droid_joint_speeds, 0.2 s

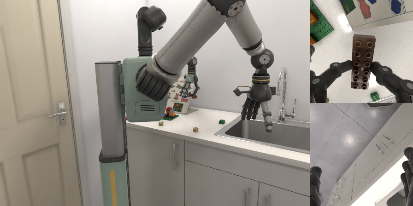R joints -33 144 40 120 -59 33 73, 462 -232 198, 0 0 -100, 0 100 0, 126, tips 0 -75 145, 23 74 147, 0 74 147, -23 74 147. L joints 127 7 107 101 62 32 -4, 394 582 162, -1 -1 -100, 96 29 -2, 25, tips 0 22 144, 23 -79 145, 0 -20 146, -23 -84 143. Torso joints 759. Base. Camera 24 -1033 468, 6 97 -22, 100 -7 -3

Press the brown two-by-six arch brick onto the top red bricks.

[0.00, 0.00, 0.00, -0.01, 0.00, 0.01, -0.01, 0.00, 0.000, 0.000, 0.000, 0.000, 0.000, 0.000, 0.000, 0.000, 0.000, 0.000, 0.000, 0.000, 0.10, 0.13, -0.24, 0.52, -0.20, -0.16, 0.02, 0.92, 0.000, 0.000, 0.000, 0.000, 0.007, 0.000, 0.000, 0.000, 0.000, 0.000, 0.000, 0.000, -0.004, 0.000, 0.000, 0.00]
